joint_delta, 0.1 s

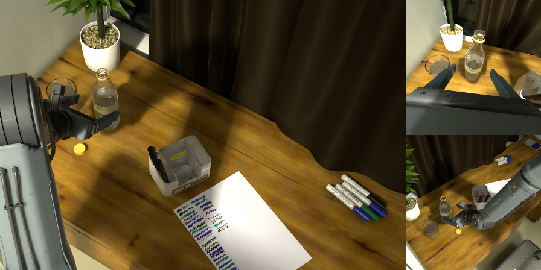R joints -45 28 127 -121 36 -27, 598 335 124, 79 7 -60, 9 -100 0, 105. Torso joints 568. Camera -92 -305 1362, 51 24 -82, 51 -86 6

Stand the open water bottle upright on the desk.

R468440541564503458500
